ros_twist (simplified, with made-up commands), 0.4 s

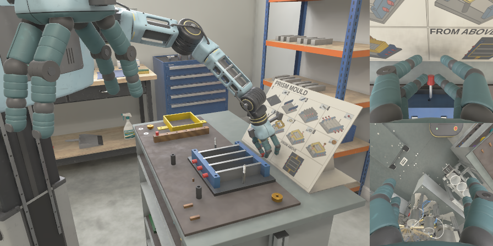R 428 -195 456, 0 0 -100, 0 100 0, 112, tips 19 -66 131, 19 66 131, -19 66 131, -19 -66 131. L 496 550 54, 25 24 -94, 71 -70 1, 29, tips 18 22 131, 19 -23 131, -19 -13 129, -19 12 129. Base. Camera 658 -402 539, -44 82 -37, 89 46 -3

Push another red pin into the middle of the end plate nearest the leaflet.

right_twist: {linear: {x: 0.000, y: 0.000, z: 0.000}, angular: {x: 0.00, y: 0.00, z: 0.00}}
right_gripper: {position: 0.112}
right_thumb: {thumb_x: 0.000, thumb_y: 0.000, thumb_z: 0.000}
right_index: {index_x: 0.000, index_y: 0.000, index_z: 0.000}
right_middle: {middle_x: 0.000, middle_y: 0.000, middle_z: 0.000}
right_ring: {ring_x: 0.000, ring_y: 0.000, ring_z: 0.000}
left_twist: {linear: {x: -0.006, y: -0.001, z: 0.000}, angular: {x: 0.01, y: 0.02, z: 0.00}}
left_gripper: {position: 0.029}
left_thumb: {thumb_x: 0.000, thumb_y: 0.000, thumb_z: 0.000}
left_index: {index_x: 0.000, index_y: 0.000, index_z: 0.000}
left_middle: {middle_x: 0.000, middle_y: 0.000, middle_z: 0.000}
left_ring: {ring_x: 0.000, ring_y: 0.000, ring_z: 0.000}
cmd_vel: {linear: {x: 0.000, y: 0.000}, angular: {z: 0.000}}
